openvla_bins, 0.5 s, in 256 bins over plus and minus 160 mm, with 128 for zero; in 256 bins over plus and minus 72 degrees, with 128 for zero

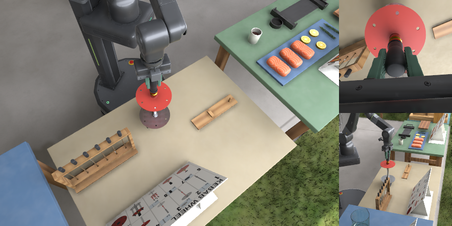R -58 -105 809, -3 45 89, 96 -25 16, 29. Base. Camera 1000, 3 -45 -89

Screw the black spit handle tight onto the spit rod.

128 128 128 124 175 223 2 128 128 128
